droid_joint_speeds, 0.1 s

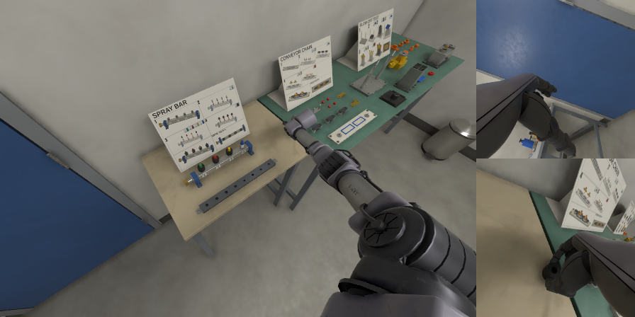R joints 18 46 39 22 -40 41, 395 -795 871, 0 0 -100, 46 -89 0, 16, tips 15 24 124, 22 67 126, 5 44 74, -11 40 66, -27 38 59. L joints -10 24 110 154 41 -161, 503 376 929, 42 55 -72, -89 9 -45, 96, tips 15 12 123, 26 -105 124, 5 -106 125, -16 -106 122, -40 -102 103. Torso joints 554. Base. Head -53 56. Camera 203 -57 1655, 34 -44 -83, -80 -60 0

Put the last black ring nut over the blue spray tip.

[0.00, 0.00, 0.00, 0.00, 0.00, 0.00, 0.99, 0.008, 0.039, -0.008, 0.008, -0.049, -0.016, 0.000, 0.000, -0.021, 0.001, 0.000, -0.021, 0.003, 0.001, -0.021, 0.00, 0.00, 0.00, 0.00, 0.00, 0.00, 0.00, 0.000, 0.000, 0.000, 0.000, 0.000, 0.000, 0.000, 0.000, 0.000, 0.000, 0.000, 0.000, 0.000, 0.000, 0.000, 0.000, 0.000, 0.000, 0.00, 0.00, 0.00]
